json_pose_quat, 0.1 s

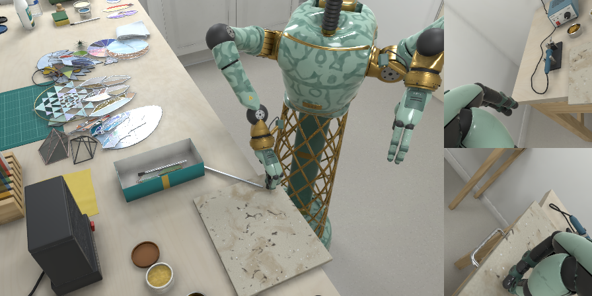R 422 -46 26, 6 -6 -100, 72 70 0, 0, tips 8 41 103, 17 37 102, 5 37 57. L 416 204 266, 0 0 -100, -100 0 0, 81, tips 13 10 103, 18 -89 104, 3 -89 105. Camera 1049 79 791, -66 -27 -70, -36 93 -3
{"right": {"position": [0.422, -0.046, 0.026], "rotation": [0.041, 0.388, 0.921, -0.016], "gripper": 0.000, "thumb": [0.008, 0.041, 0.103], "index": [0.017, 0.037, 0.102], "middle": [0.005, 0.037, 0.057]}, "left": {"position": [0.416, 0.204, 0.266], "rotation": [0.000, 0.707, -0.707, 0.000], "gripper": 0.081, "thumb": [0.013, 0.010, 0.103], "index": [0.018, -0.089, 0.104], "middle": [0.003, -0.089, 0.105]}}

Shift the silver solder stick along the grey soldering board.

{"right": {"position": [0.422, -0.046, 0.037], "thumb": [0.010, 0.037, 0.104], "index": [0.017, 0.041, 0.103]}}
